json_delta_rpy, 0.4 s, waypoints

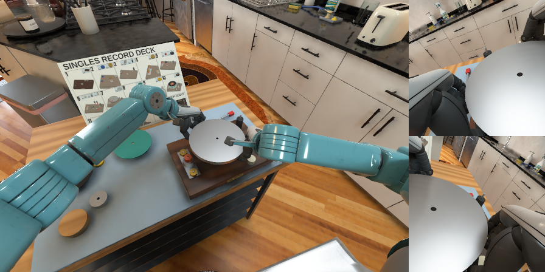R 429 -240 103, 14 20 -97, 80 -60 -1, 10, tips 18 29 107, 18 65 108, 6 44 74. L 543 -124 103, -21 -16 -96, -61 79 0, 10, tips 18 -30 106, 17 -65 109, 6 -43 74. Base. Head -18 49. Camera 143 -24 561, 63 -20 -75, -30 -95 0

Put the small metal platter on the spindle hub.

{"right": {"position": {"x": 2.1, "y": 0.1, "z": -3.5}, "rotation": {"roll": 0.1, "pitch": -0.6, "yaw": 0.2}, "grip": 0.09, "thumb": {"thumb_x": 0.9, "thumb_y": 0.7, "thumb_z": -0.6}, "index": {"index_x": -0.6, "index_y": -0.6, "index_z": 0.0}, "middle": {"middle_x": 0.8, "middle_y": 0.2, "middle_z": -0.3}}, "left": {"position": {"x": 0.2, "y": -0.2, "z": -6.2}, "rotation": {"roll": -0.1, "pitch": 0.3, "yaw": 0.0}, "grip": 0.08, "thumb": {"thumb_x": 1.0, "thumb_y": -1.0, "thumb_z": 0.0}, "index": {"index_x": 0.1, "index_y": 1.3, "index_z": -1.6}, "middle": {"middle_x": -0.1, "middle_y": -0.1, "middle_z": 0.7}}, "base": {"forward": 0.0, "left": 0.3, "turn_left": 0.0}, "head": {"pan": 0.5, "tilt": -0.1}}
